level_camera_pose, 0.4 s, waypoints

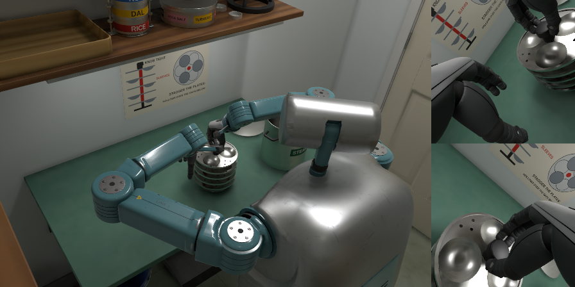R 54 864 1079, 0 100 -1, -50 1 86, 32, tips 15 24 124, 21 70 125, 4 70 125. L -44 850 948, 0 100 0, 30 0 -95, 70, tips 15 -5 124, 21 -89 126, 4 -89 125. Base. Camera 1042, 4 62 78, 100 -6 0
R513716520500600499450501586032t500500500i500500500m500500500 L489712487500600500530500405070t500500500i500500500m500500500 B500500500

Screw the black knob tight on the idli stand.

R514716520501600500402501518037t500498500i500503500m500502500 Li500499500m500501500
